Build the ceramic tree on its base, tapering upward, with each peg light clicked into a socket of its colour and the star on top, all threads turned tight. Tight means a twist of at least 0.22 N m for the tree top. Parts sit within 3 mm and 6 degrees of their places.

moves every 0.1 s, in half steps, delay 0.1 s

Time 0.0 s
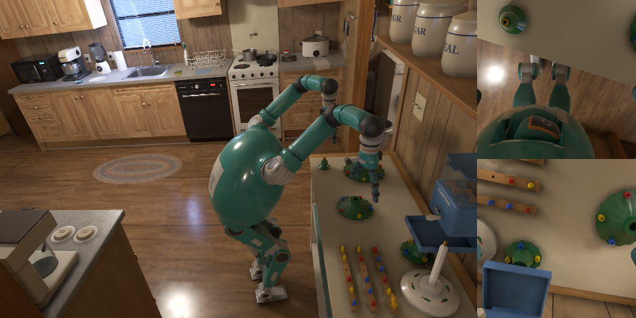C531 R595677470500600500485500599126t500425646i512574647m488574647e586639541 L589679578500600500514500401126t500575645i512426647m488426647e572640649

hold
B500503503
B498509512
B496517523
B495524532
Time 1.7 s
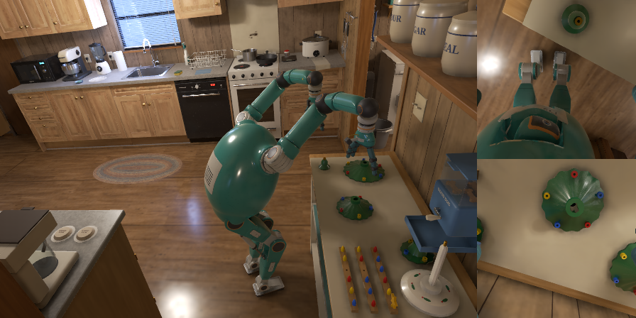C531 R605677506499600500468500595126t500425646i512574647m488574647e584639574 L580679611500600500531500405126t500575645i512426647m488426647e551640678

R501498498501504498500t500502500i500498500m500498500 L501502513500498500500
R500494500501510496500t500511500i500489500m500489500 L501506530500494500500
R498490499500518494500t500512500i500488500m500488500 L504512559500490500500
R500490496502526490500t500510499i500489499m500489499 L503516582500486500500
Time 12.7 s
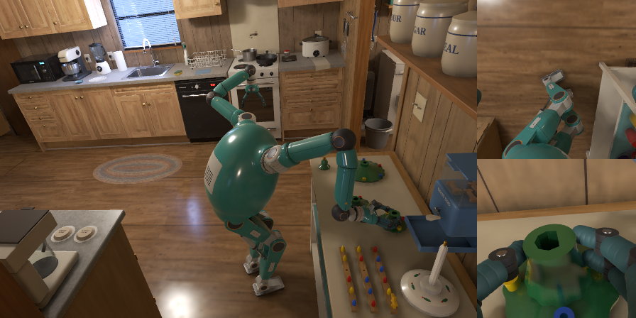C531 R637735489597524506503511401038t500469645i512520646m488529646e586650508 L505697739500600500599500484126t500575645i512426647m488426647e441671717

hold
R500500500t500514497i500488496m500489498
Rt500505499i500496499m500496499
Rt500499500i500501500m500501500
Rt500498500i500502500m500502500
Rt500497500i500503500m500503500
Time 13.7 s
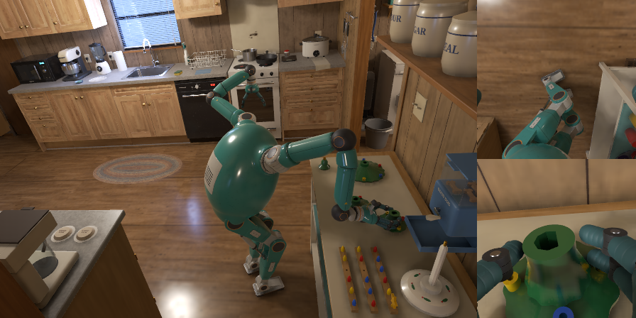C531 R637735489597524506503511401055t500462645i512532647m488536646e586651508 L505697739500600500599500484126t500575645i512426647m488426647e441671717

hold
Rt500501500
R498498499i500501500
R498496499
R496492500m500500501e506496513
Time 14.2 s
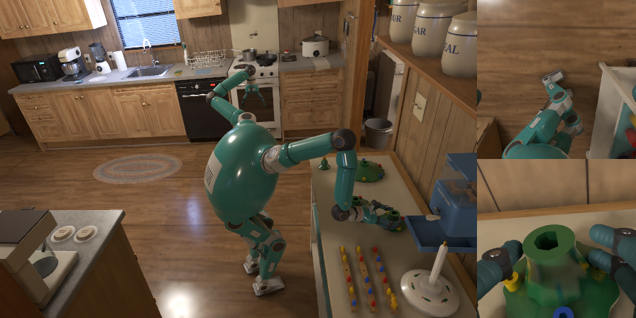C531 R637735488597524506503511401055t500463645i512536647m488536646e586650508 L505697739500600500599500484126t500575645i512426647m488426647e441671717

R494486500e512494524
R490474498e513490533
R489462500e511480540
R492446499496500505500e512472564
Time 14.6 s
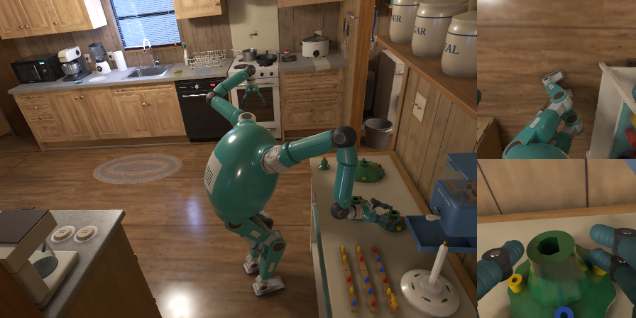C531 R635729488597524506503511401056t500463645i512536647m488536647e588648515 L505697739500600500599500484126t500575645i512426647m488426647e441671717

R496436500492498510500e522474591
R496446505486496516500e524486601
R495464507481494523500e517490592
R492476510478492526500e508492582
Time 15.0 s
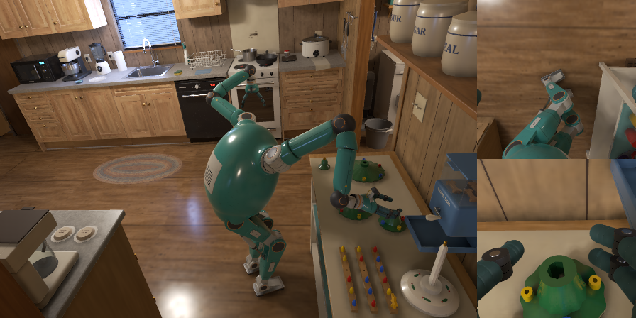C531 R634719489594534506505504400056t500463645i512536647m488536647e593644535 L505697739500600500599500484126t500575645i512426647m488426647e441671717

R489484513478490526500e512502581
R485490518479490527500e519522582
R483492522479488528500e514522576
R481498523479488528500
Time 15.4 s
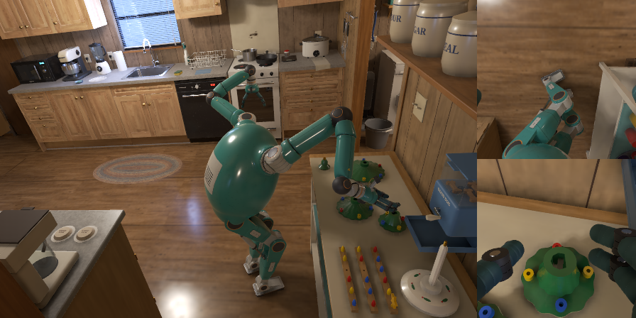C531 R631717492584553506513489401056t500463645i512536647m488536647e595646552 L505697739500600500599500484126t500575645i512426647m488426647e441671717

R478500524481486527500
R478500524481486527500
R478500526481484527500
R478500526483482528500
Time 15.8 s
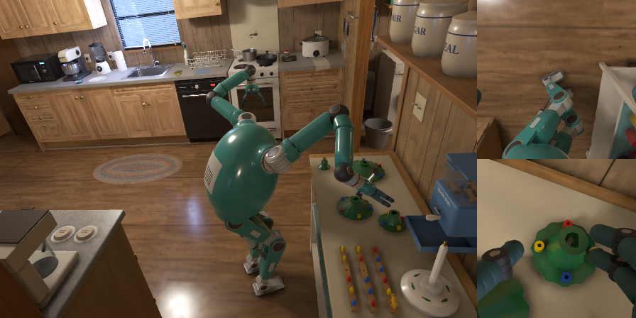C531 R625717498569572504529478407056t500463645i512536647m488536647e595649565 L505697739500600500599500484126t500575645i512426647m488426647e441671717

R478500526485482529500
R480500525485482529500
R480502525485482529500
R479502527488480527500
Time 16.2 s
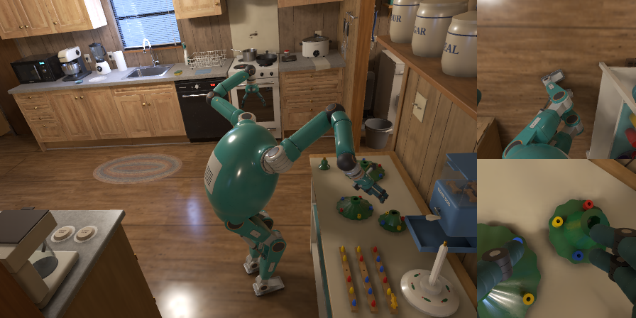C531 R621717503554584503544475414056t500463645i512536647m488536647e594652574 L505697739500600500599500484126t500575645i512426647m488426647e441671717

R479500527490480528500
R479502527490480528500
R480502525490480528500
R480502525491478529500
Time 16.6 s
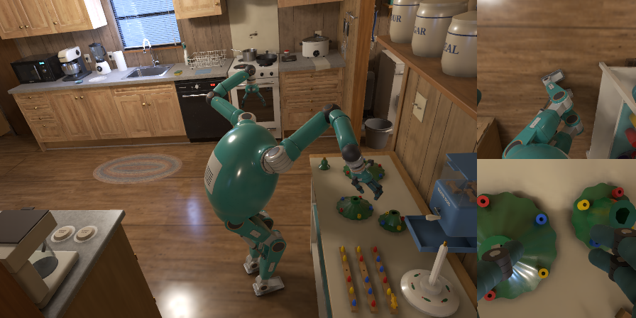C531 R615718509532595502563480425056t500463645i512536647m488536647e592656582 L505697739500600500599500484126t500575645i512426647m488426647e441671717

R478502526493478530500
R478504526494478528500
R479506527496478528500e491510524
R483514523497478526500e495514519
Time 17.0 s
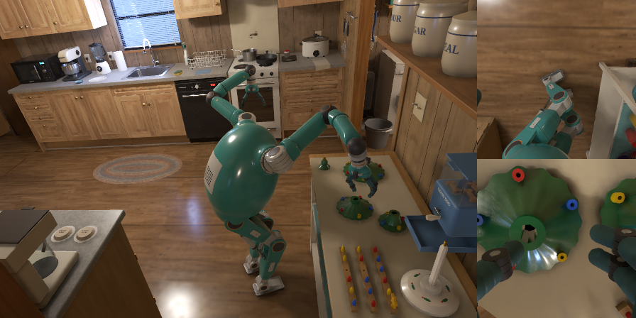C531 R610719514514599501576490436056t500463645i512536647m488536647e591659588 L505697739500600500599500484126t500575645i512426647m488426647e441671717

R484524520498482523500
R489528513499488515500
R495526507500494506500
R497516501
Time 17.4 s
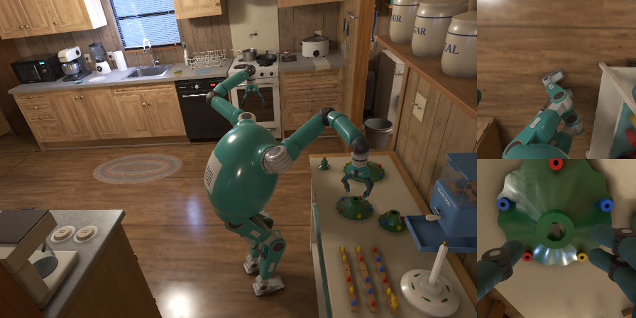C531 R607724518500600500584500445056t500463645i512536647m488536647e591664590 L505697739500600500599500484126t500575645i512426647m488426647e441671717

hold
hold
hold
R501514498t500505500i500495500m500495500
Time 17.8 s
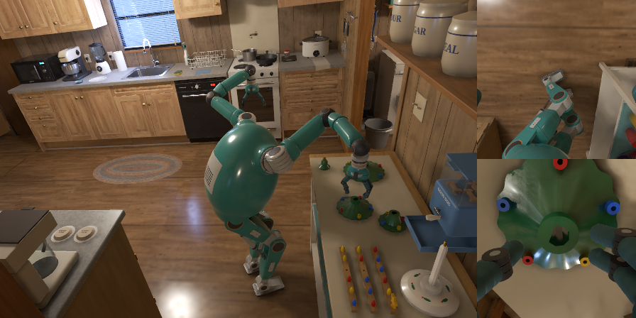C531 R607725518500600500584501445055t500463645i512536647m488536647e591664590 L505697739500600500599500484126t500575645i512426647m488426647e441671717

R501528498
R500534500t500505500i500495500m500495500
R500528500t500505500i500495500m500494500
R498518499t500505500i500495500m500494500
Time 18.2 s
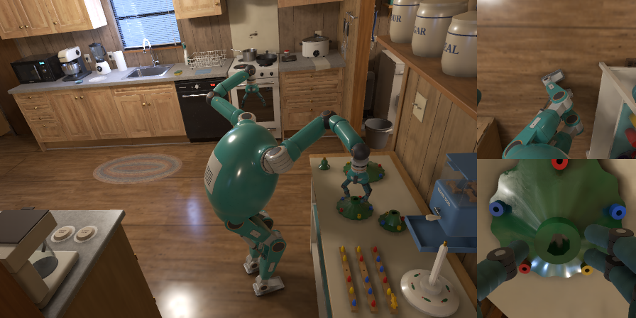C531 R606731518499600500584501445044t500469645i512530647m488530647e593668590 L505697739500600500599500484126t500575645i512426647m488426647e441671717

R500510500t500505500i500495500m500494500
R500504500t500505500i500495500m500494500
R500502500t500500501i500495500m500499500
Rt500504499i500497499m500496499
Rt500514495i500491497m500489496
Rt500522492i500484495m500482494
R500500500t500518494i500487496m500486496
